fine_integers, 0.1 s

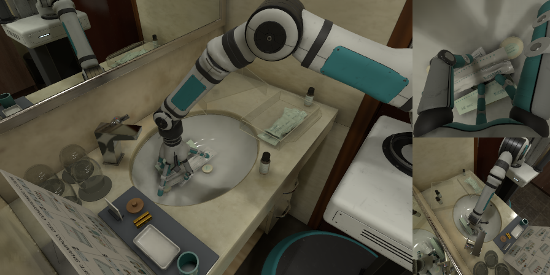R 647 178 686, -3 0 -100, 100 -5 -3, 61, tips 0 -38 147, 113 -36 129, 23 31 147, -23 32 147, -113 -37 129. Base. Camera 149 565 1416, 50 -54 -68, -76 -65 -4
64673,17835,68608,-22632,-21496,342,6120,0,-3845,14691,11300,-3646,12903,2275,3104,14655,-2251,3168,14659,-11282,-3662,12898,0,0,0

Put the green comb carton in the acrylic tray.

65354,16952,69976,-22764,-21812,-182,6120,0,-3881,14695,11258,-3621,12923,2342,3172,14659,-2304,3129,14665,-11358,-3717,12849,-15,16,1
